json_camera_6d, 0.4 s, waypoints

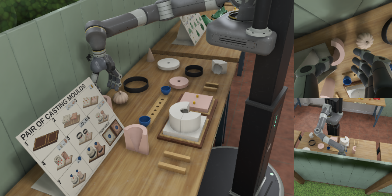R -198 -47 1281, 8 84 54, 70 -43 57, 57, tips 0 -41 176, 30 39 178, 0 39 178, -30 39 178. Base. Camera 1619, -7 -84 -54
{"arm": {"position": [-0.198, -0.047, 1.281], "rotation": [-0.707, -0.336, 0.622, 0.703, -0.429, 0.567], "gripper": 0.057, "thumb": [0.000, -0.041, 0.176], "index": [0.030, 0.039, 0.178], "middle": [0.000, 0.039, 0.178], "ring": [-0.030, 0.039, 0.178]}, "base": [0.000, 0.000, 0.000]}

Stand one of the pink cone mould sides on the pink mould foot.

{"arm": {"position": [-0.199, -0.036, 1.283], "rotation": [-0.708, -0.345, 0.616, 0.703, -0.422, 0.572], "gripper": 0.057, "thumb": [0.000, -0.041, 0.176], "index": [0.030, 0.038, 0.178], "middle": [0.000, 0.039, 0.178], "ring": [-0.030, 0.038, 0.178]}, "base": [0.000, 0.000, 0.000]}
